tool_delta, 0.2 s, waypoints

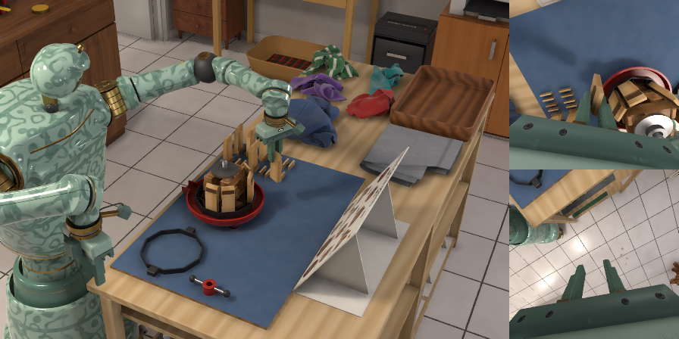R -327 1003 1052, 1 100 1, 71 0 -70, 34. L 71 1124 1683, 0 100 2, -81 1 -58, 13. Base. Camera 1297, 1 57 82, 100 -1 0

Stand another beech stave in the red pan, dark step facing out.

R499500500500500500500 L543552484501501582487 B500500500
